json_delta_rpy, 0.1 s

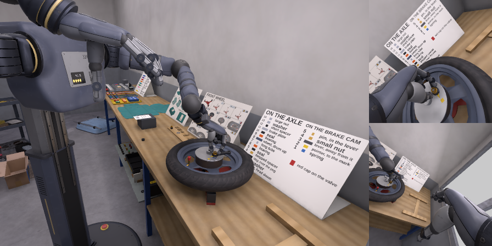R 470 -241 459, 21 15 -97, 79 55 26, 96, tips 15 -11 124, 21 103 125, 4 105 126, -13 105 122, -28 103 103. L 590 161 149, 0 0 -100, -84 -55 0, 0, tips 3 -36 124, 27 -56 125, 7 -45 70, -10 -41 62, -22 -40 56. Base. Camera 694 -568 523, -29 89 -34, 95 32 2

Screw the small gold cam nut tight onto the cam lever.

{"left": {"grip": 0.07, "thumb": {"thumb_x": 4.7, "thumb_y": 3.0, "thumb_z": -0.2}, "index": {"index_x": -4.5, "index_y": -2.5, "index_z": -0.3}}}
